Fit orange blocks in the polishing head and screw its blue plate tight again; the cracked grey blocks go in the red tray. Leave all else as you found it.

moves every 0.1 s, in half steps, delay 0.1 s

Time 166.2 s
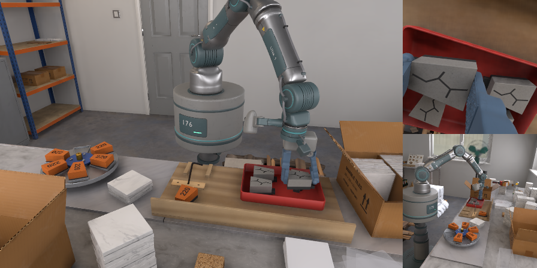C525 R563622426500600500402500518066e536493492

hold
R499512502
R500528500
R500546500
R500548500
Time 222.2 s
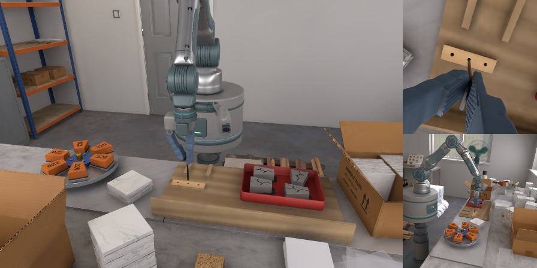C525 R490615441502600499598498483004e496476501

R500506500
R498506499
R498506501
R499506502
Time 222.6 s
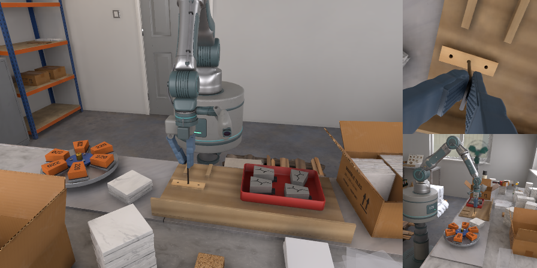C525 R490618441501600498598498483004e496477499

R499502502
R499500502
hold
hold
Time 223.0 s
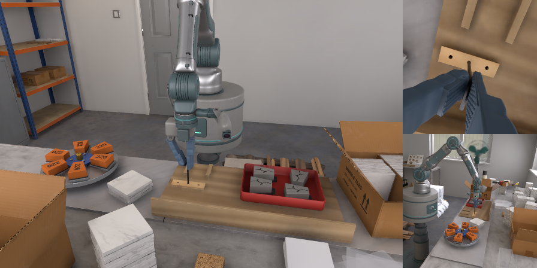C525 R490619441501600498598498483004e496477499

hold
R499500498511500497500
R496502491520500495500
R495504486526500495500
R497504487524500496510
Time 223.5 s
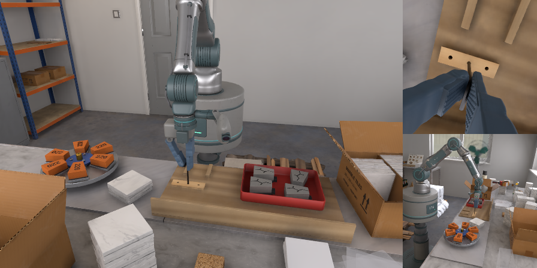C525 R489619439504600507598498483004e494482495

R500500494515500498500
hold
R499498504500500500500
hold
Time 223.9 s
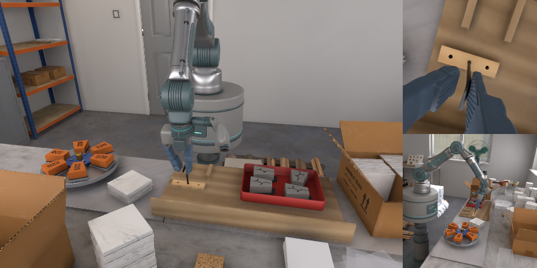C525 R489620438505598516598498482016e494486492

hold
hold
R502486501
R504472499
R505456495497508503500
